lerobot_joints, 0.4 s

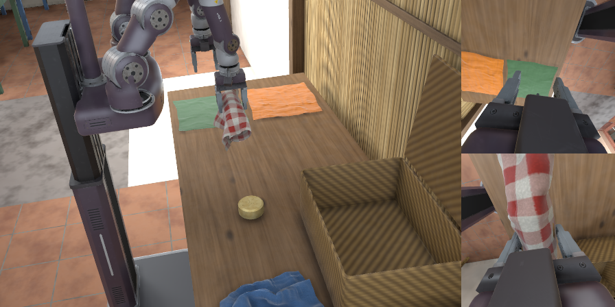R joints -23 40 -7 130 0 16 -66, 369 -59 274, 1 1 -100, 100 -3 1, 71. L joints 6 19 9 137 -1 16 -97, 321 218 311, -1 1 -100, -100 3 1, 69. Torso joints 889. Base. Camera 172 -1468 1011, 10 83 -54, 98 -17 -8
{"right_j1.pos": -22.8, "right_j2.pos": 40.3, "right_j3.pos": -7.0, "right_j4.pos": 129.6, "right_j5.pos": 0.4, "right_j6.pos": 16.4, "right_j7.pos": -66.2, "right_grip.pos": 75, "left_j1.pos": 6.3, "left_j2.pos": 19.3, "left_j3.pos": 8.5, "left_j4.pos": 136.9, "left_j5.pos": -1.2, "left_j6.pos": 15.7, "left_j7.pos": -96.7, "left_grip.pos": 73, "t1.pos": 889.2, "forward.pos": 0.0, "left.pos": 0.0, "turn_left.pos": 0.0}

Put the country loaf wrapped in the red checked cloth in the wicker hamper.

{"right_j1.pos": -22.9, "right_j2.pos": 40.2, "right_j3.pos": -7.0, "right_j4.pos": 129.7, "right_j5.pos": 0.4, "right_j6.pos": 16.5, "right_j7.pos": -66.0, "right_grip.pos": 73, "left_j1.pos": 6.4, "left_j2.pos": 19.3, "left_j3.pos": 8.5, "left_j4.pos": 136.9, "left_j5.pos": -1.1, "left_j6.pos": 15.7, "left_j7.pos": -96.9, "left_grip.pos": 73, "t1.pos": 889.3, "forward.pos": 1.0, "left.pos": -4.3, "turn_left.pos": 0.0}
